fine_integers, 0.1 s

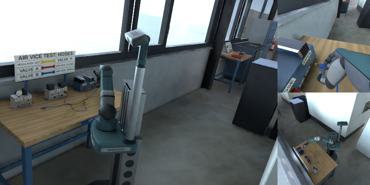R 59 -764 43, 55 -35 -76, -78 -54 -31, 2, tips 18 34 106, 18 58 108, 6 45 63. Base. Camera 319 1305 861, -30 -88 -36, -95 27 15
5871,-76365,4334,25206,-14885,10791,228,1785,3408,10560,1835,5811,10751,605,4460,6262,0,0,0

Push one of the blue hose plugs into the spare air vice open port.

6008,-76886,3619,25159,-14832,10826,0,1785,4058,10310,1935,5061,10401,603,4462,6253,6,0,3
